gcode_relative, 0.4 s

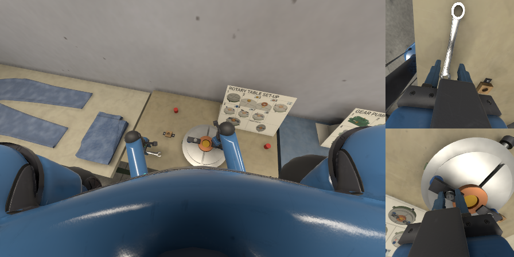R 334 -172 119, 0 0 -100, -46 89 0, 27. L 338 288 56, 0 0 -100, 97 -24 0, 43. Base. Camera 91 -3 890, 42 -2 -91, -5 -100 0

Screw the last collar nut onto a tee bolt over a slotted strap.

T1 G91 G1 X0.2 Y0.1 Z0.5 A0.0 B0.0 C45.4 S27.0
